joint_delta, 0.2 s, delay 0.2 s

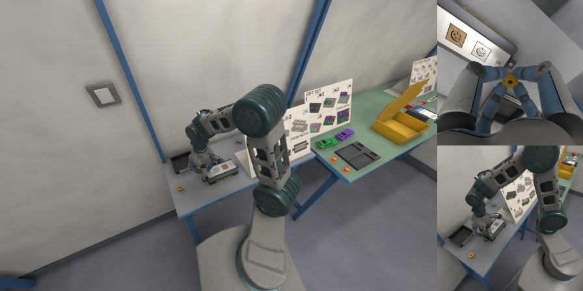R joints 30 -67 17 120 0 43 -55, 469 116 91, 0 -1 -100, -4 100 -1, 21, tips 0 -20 157, 20 0 156, 0 21 156, -20 0 157. Torso joints 588. Base. Camera 17 145 759, 66 -15 -74, -23 -97 0

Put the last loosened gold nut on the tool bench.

R428500572495498429709485t500513494i481500489m500479488r520500489 B500500500
